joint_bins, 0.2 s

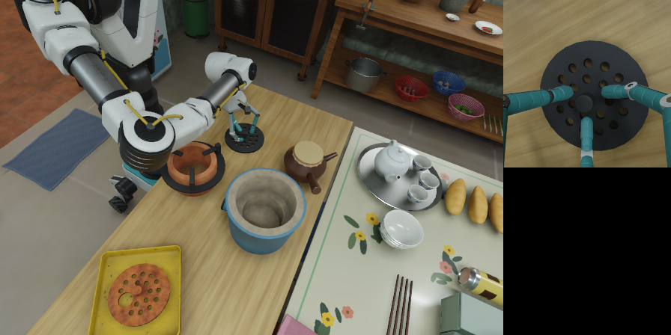R joints 75 19 -94 113 -124 78 56, 394 107 768, 22 19 -96, -73 -62 -29, 39, tips 0 -26 199, 23 13 199, -23 13 199. Torso joints 319. Camera 750 -540 1539, -26 55 -80, 84 53 9

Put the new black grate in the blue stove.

128 128 128 127 128 128 128 58 128 128 128 128 128 128 128 128 128 128
